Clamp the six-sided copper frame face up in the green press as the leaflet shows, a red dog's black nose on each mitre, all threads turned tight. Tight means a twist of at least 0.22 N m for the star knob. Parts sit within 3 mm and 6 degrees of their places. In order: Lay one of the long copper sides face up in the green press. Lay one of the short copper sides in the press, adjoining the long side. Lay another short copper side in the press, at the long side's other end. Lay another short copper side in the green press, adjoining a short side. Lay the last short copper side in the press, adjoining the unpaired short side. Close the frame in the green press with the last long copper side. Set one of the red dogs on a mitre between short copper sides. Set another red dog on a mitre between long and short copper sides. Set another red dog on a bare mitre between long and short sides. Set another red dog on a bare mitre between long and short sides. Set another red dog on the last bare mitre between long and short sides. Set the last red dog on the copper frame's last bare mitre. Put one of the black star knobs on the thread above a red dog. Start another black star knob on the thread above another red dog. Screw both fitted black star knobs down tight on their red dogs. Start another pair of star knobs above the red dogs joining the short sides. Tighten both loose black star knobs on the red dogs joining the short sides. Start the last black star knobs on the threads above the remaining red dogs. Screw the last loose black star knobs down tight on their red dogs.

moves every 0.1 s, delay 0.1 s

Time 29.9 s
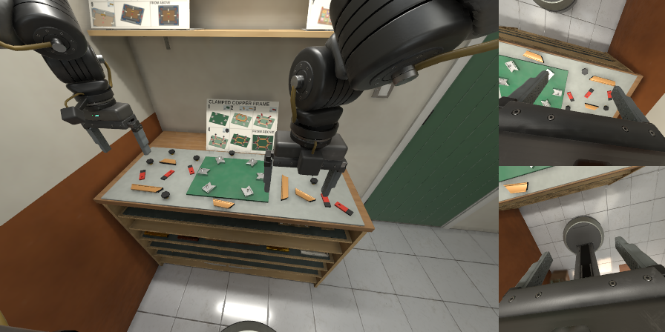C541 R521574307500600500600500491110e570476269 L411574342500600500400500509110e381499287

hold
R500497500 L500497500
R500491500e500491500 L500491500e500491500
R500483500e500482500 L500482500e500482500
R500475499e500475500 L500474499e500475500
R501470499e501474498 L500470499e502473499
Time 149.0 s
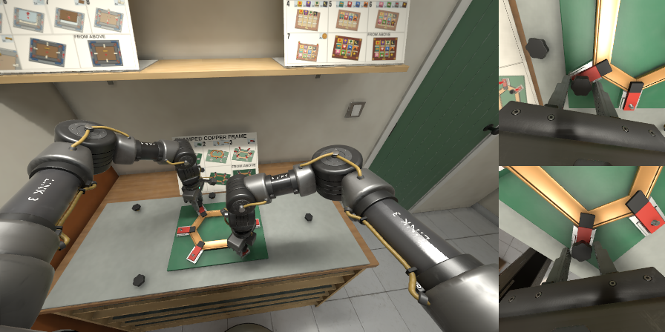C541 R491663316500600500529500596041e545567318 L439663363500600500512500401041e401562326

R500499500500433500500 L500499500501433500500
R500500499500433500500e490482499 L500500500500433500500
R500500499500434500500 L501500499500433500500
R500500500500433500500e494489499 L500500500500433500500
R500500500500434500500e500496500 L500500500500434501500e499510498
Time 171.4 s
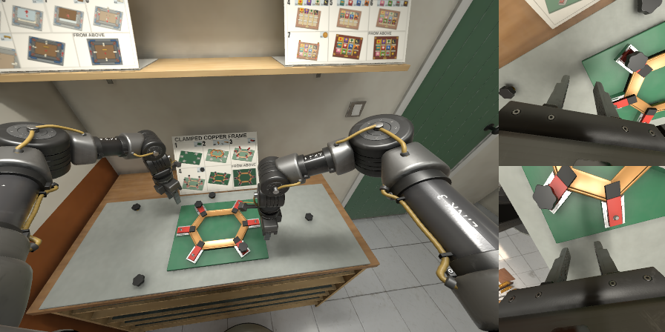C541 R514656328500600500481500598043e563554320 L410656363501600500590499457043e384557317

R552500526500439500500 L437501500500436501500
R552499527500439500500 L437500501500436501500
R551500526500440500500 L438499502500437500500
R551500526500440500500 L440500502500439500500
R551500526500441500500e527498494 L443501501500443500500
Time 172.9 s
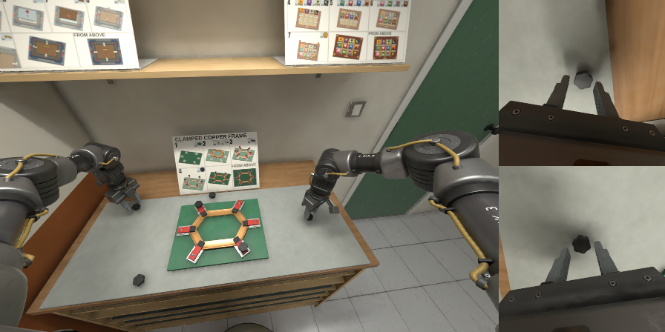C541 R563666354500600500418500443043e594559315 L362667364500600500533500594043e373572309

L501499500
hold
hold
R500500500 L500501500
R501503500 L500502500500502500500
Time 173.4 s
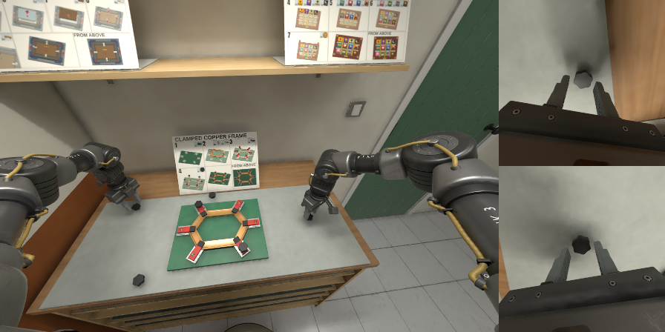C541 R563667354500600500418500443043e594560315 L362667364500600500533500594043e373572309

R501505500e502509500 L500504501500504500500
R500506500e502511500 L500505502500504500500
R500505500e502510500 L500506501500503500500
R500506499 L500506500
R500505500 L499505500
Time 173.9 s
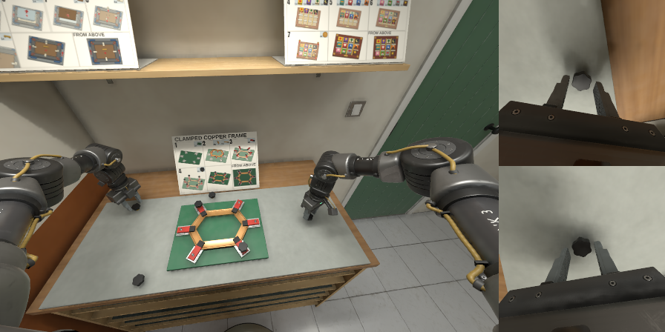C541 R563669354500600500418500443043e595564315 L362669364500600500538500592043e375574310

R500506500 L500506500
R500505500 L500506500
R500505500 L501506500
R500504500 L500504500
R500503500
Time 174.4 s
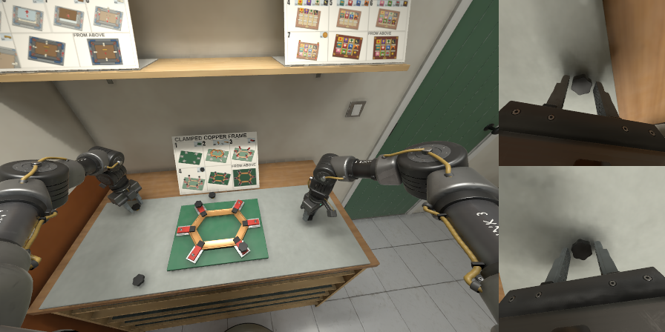C541 R563672354500600500418500443043e594565315 L362672364500600500538500592043e376575310

hold
hold
R500499499500501500484 L500500499500500500483
hold
hold
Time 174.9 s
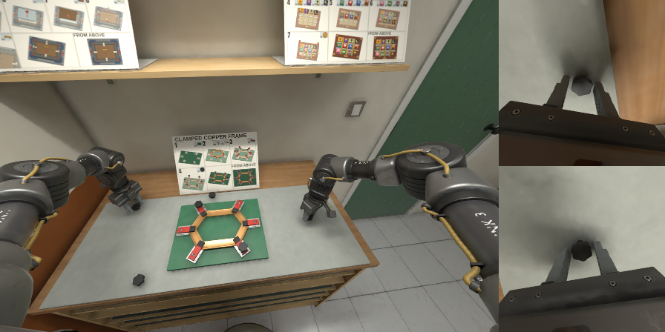C541 R563672354500600500417500444034e594566315 L362672364500600500538500592043e376576311

R500500500
hold
R500500500500499500495
L500500500500500500495
hold
hold
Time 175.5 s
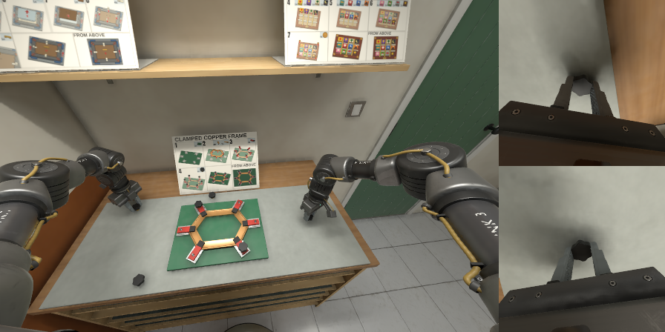C541 R563672354500600500418500443030e594566315 L362672364500600500538500592030e376576311

hold
hold
R500501500
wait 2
R500496500 L500495500
R500490500 L501489500
R497475500500498500500 L503474499501498500500
R492463498500493500500 L508463496500494500500
R477459496500482500500 L520459489500485500500
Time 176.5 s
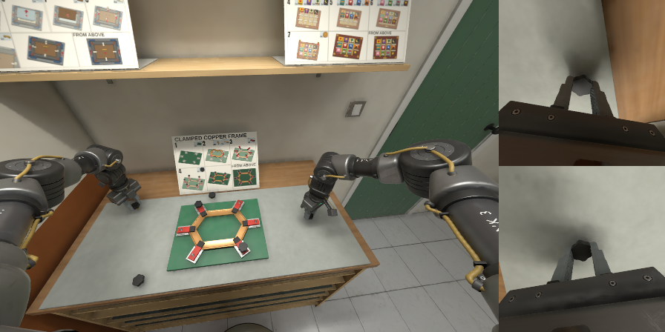C541 R562666353500600500419500442030e595560314 L363666364500600500536500593030e371570307

R462464493500469500500 L534464483500475500500e478476484
R445477491500457500500 L547477477500465500500e481481483
R436489491500450500500 L554490473500459499500e487488489
R431498490500446500500 L560498470499456499500e495496495
R431500490500445500500 L561500470499455499500e500500499
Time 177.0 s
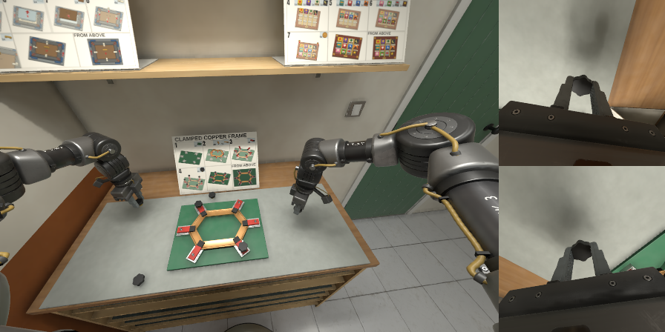C541 R540654350500600500468500405030e577550319 L382654355499600501487499599030e364563301

R432499490500445500500 L561500471499455499500e506500506
R434500490500447500500e442501501 L561502470500455499500e511500510
R440499491500452500500e450504499 L562500470500455499500e517494517
R451502492500461500500e462512499 L560500471499456499500e521495521
R469510495500475501500 L553501474499462499500e524495522
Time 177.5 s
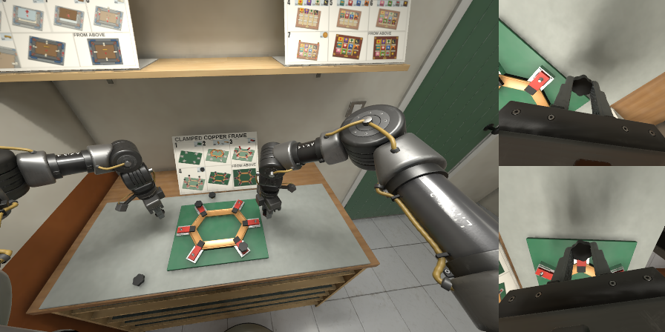C541 R511654346500600500545500411030e555549319 L409654343500600501428499570030e367562305

R485516498500487501500 L544504479499468500500e524497520
R496515500 L529510486499480500500
R499511500e499512500 L516515493500489500500
R500506500e502508501 L505516497
L500512499
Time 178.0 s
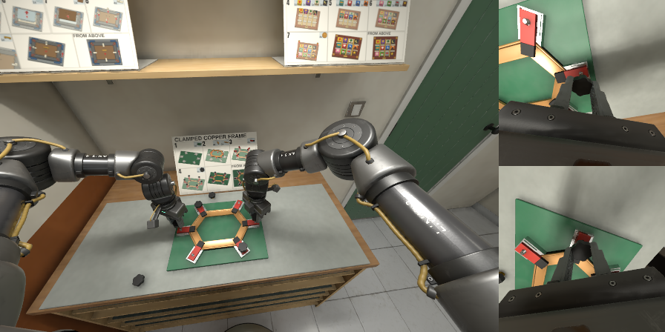C541 R502660344500600500565500424030e548556319 L426658334499600501405499530030e376563313

L499506500
L500503499
hold
hold
hold
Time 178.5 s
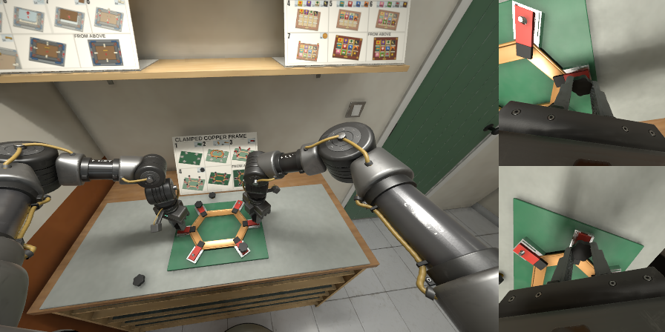C541 R503661344500600500565500424030e548557319 L427661334500600501405499530030e377565313

hold
hold
R500501500 L500501500
R500503500 L501503500
R500506500 L500505500
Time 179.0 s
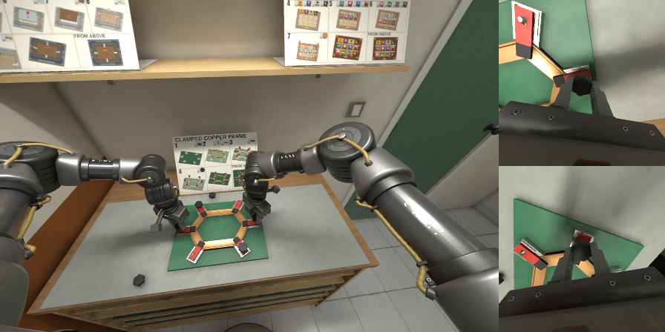C541 R503661344500600500565500424030e548557319 L427661334500600501405499530030e377565313

R500506500 L500505500
R500505499 L500504500
hold
hold
R500502500500509500500 L501501500500509500500
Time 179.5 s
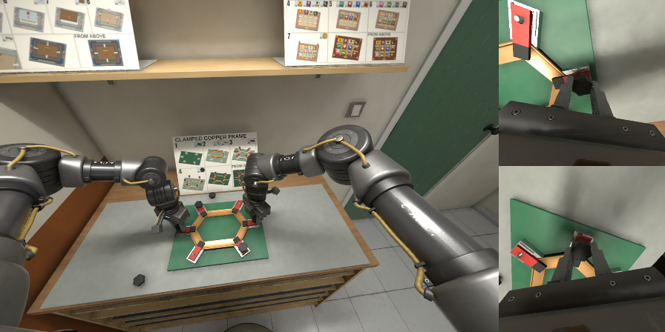C541 R503663344500600500565500424030e548559319 L427663334500600501405500530030e377566313

R500502500500521500500 L501501500499521500500
R500502500500540500500 L501501500499540500500
R500502500500555500500 L501501500500555500500e502494502
R500502500500565500500 L501501500500565500500
R500502500500568500500 L501501500499568500500
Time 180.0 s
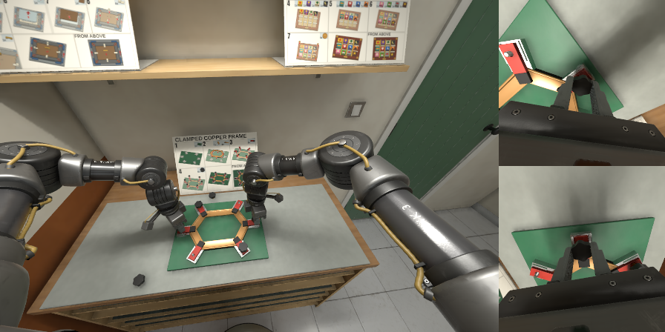C541 R503663344500600500514500401030e550562319 L427663334500600501435499576030e377565313

R500502500500568500500 L501501500499568500500e504495503
R500502500500568500500e504513499 L501501500500568500500
R500502500500568500500e502507499 L501501500500568500500
R500502500500567500500e499502500 L501501500499567500500
R500502499500567500500e500502500 L501501499499567500500
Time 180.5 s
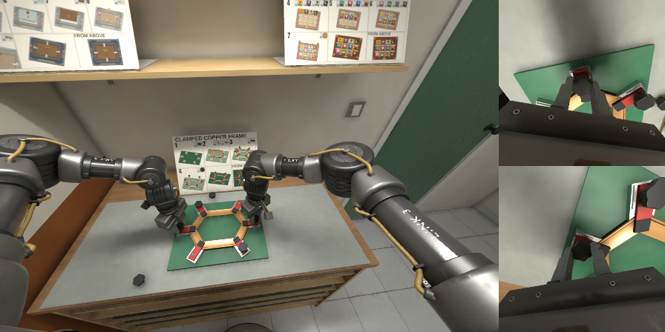C541 R503663345500600500418500443030e552569319 L427663334500600500540500592030e379562314

R500502499500568500500e500502500 L501501499500567500500
R500502499500568500500e500504500 L501501499500568500500
R500502499500568500500e499501500 L501501499499568500500e501500501
R500502499500568500500e499501500 L501501499499568500500
R500502499500567500500e499502500 L500501499500567500500
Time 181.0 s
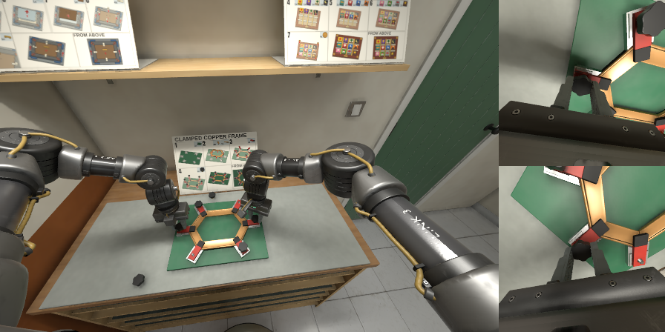C541 R503662344500600500413500549030e552569319 L427663334500600500600500504030e380559315

R500502499500568500500e500502500 L500501499500567500500e501499502
R499502499500567500500e500500499 L500501499499566500500e500504501
R499502499500568500500e499501500 L500501499499567500500
R499502500500567500500e500501499 L500501499500567500500
R499502500500567500500e500501499 L500501499500567500500e500502502
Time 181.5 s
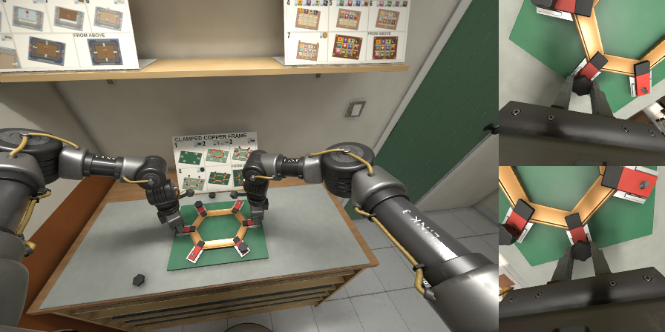C541 R503663344500600500505500600030e552569319 L427663334500600500548500412030e380559315

R499502500500568500500e500501499 L500501500499567500500
R499502500500567500500e501501499 L500501500500566500500
R499502500500565500500 L500501500500565500500
R499502500500552500500 L500501500500552501500
R499502500500537500511 L500501500500536501511
